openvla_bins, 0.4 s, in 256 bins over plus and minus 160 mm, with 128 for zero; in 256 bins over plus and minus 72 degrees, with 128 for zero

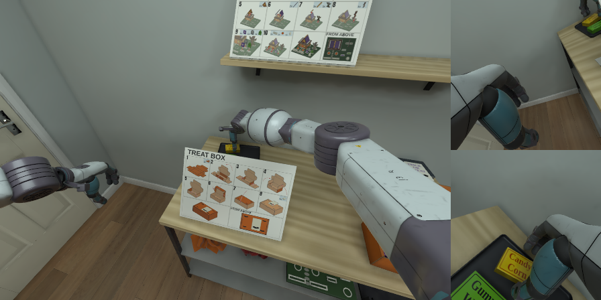R 49 -38 1049, 0 76 65, -7 -65 76, 74, tips 22 11 154, 29 105 155, 6 105 155. L -430 146 645, 0 72 69, 1 69 -72, 60, tips 21 -18 153, 30 -98 154, 6 -98 154. Base. Camera 706, 0 -76 -65

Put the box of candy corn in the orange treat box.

128 141 139 128 128 128 159 128 128 128 128 128 128 128 128 128 128 128 128 128 128 128 130 128 128 128 128 128 128 128 128 128 128 128 128
